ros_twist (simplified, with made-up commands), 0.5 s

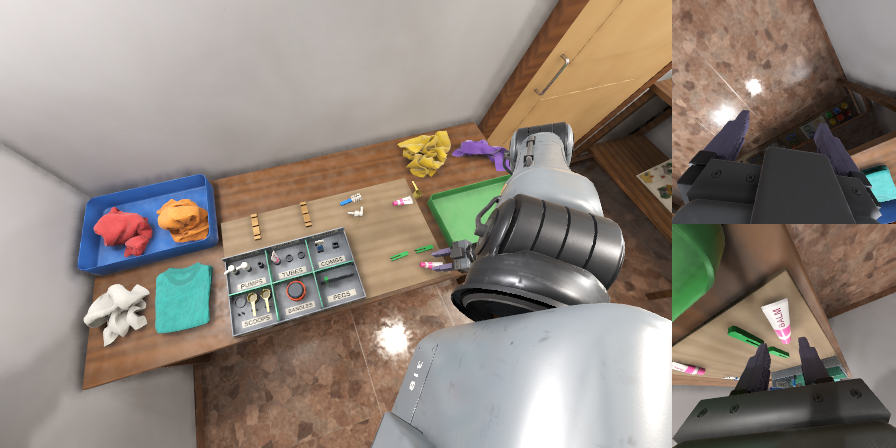R 10 -457 65, 55 23 -80, -38 92 1, 41. L 300 400 179, 0 0 -100, 100 0 0, 94. Base. Camera 190 -54 932, 21 -38 -90, -87 -48 0

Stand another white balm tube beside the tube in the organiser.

right_twist: {linear: {x: -0.003, y: 0.003, z: -0.042}, angular: {x: 0.00, y: 0.00, z: 0.05}}
right_gripper: {position: 0.041}
left_twist: {linear: {x: 0.000, y: 0.000, z: 0.000}, angular: {x: 0.00, y: 0.00, z: 0.00}}
left_gripper: {position: 0.094}
cmd_vel: {linear: {x: 0.000, y: 0.000}, angular: {z: 0.000}}
